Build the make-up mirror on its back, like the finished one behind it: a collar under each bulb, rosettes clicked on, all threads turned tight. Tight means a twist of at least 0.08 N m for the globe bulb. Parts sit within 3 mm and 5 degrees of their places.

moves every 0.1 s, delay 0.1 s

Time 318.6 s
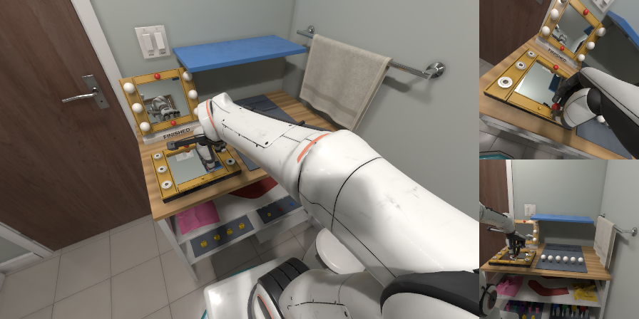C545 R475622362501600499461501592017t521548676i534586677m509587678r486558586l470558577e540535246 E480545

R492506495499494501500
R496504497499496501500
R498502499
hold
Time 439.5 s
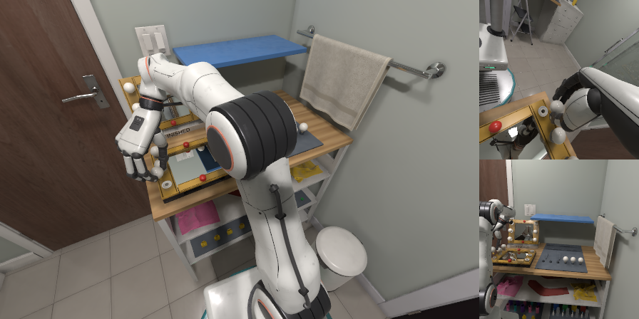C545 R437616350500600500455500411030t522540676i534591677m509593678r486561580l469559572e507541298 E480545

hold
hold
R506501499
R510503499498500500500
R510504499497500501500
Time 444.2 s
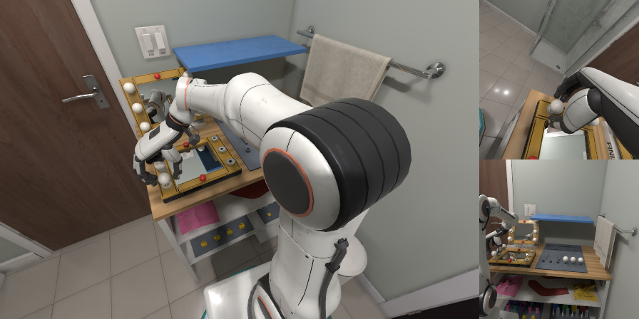C545 R441623349499600499403499474049t522532677i533601677m509602678r486557593l470555584e523533277 E480545

hold
hold
hold
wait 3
R501500500500490500500
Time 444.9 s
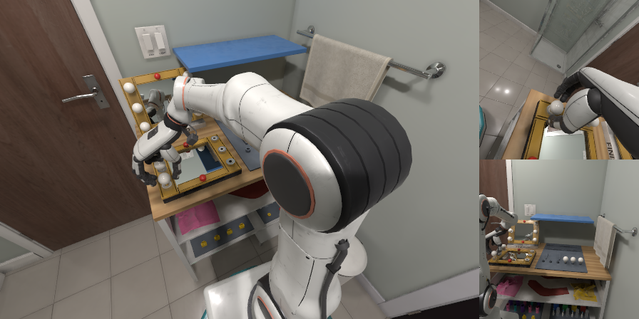C545 R441622349500600500403500474049t522532677i533601677m509602678r486557593l470555584e523533277 E480545

R501500500500478500500t500503500i500499501m500497500
R500500501500468500500t500504499i500501500m500499499
R500499500500463500500t500510498i500497500m500496499r500500497l500501498
R500499500499466499500t499504500i500495500m500496500r500500501l500500501
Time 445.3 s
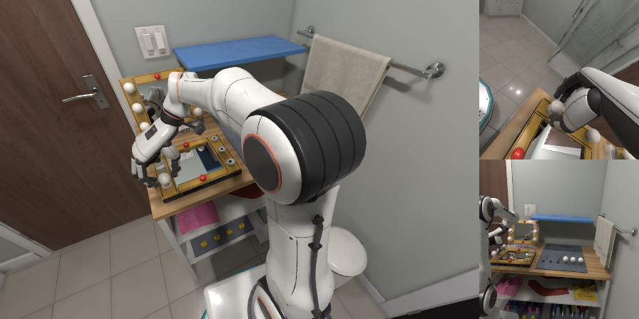C545 R441622349499600501419500441044t522535676i533601678m509600677r486557593l470555584e519534285 E480545

R500500500499474499500t499507501i500490501m500490501r500500501l500500501
R499500500499486499500t499496501i500489500m500490501
R500500499499498499500t500504498i500499499m500500499r500500499l501500499
R501500499499513499500t501514496i499500498m500499497r500500496l501501496
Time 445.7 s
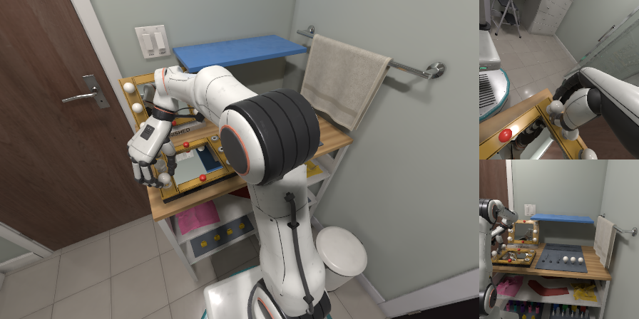C545 R440622349500600501441500419033t521537677i534591679m509592679r486557594l469555585e512538294 E480545

R502499500500526500500t502522494i499498498m500497497
R501498498500537501500t502518495i499495498r500500496l501501496
R500498497500544501500t502518495i499491498m500491497r500500496l501501497
R500498497501544501500t502518495i499491498r500500496l501501497
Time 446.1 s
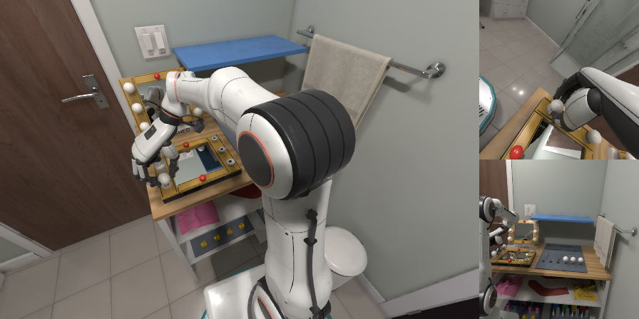C545 R440623349501600499409501460030t521542676i533593677m509593677r486557588l470557579e520534282 E480545

R500498498501540501500r500501496l500501497
R500498498501538501500t502519495r500501496l500500497
R499498498502533501500r499501496l500501497
R499498498502527501500r499501496l500501497
